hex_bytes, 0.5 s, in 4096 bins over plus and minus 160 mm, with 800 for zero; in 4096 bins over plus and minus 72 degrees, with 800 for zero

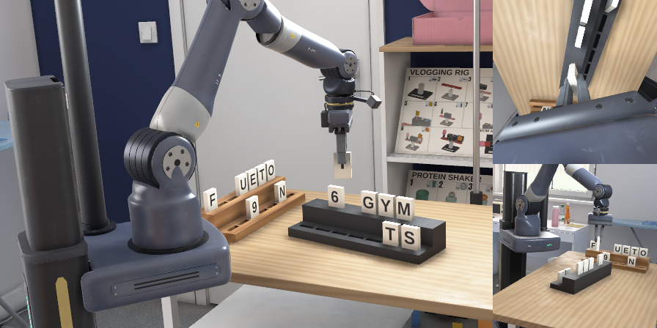R 194 479 1859, 0 100 0, -20 0 -98, 11. Base. Camera 1472, -2 25 97, 100 7 0

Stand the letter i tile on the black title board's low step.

B39C57ABE8057FBAC7FFF800800800
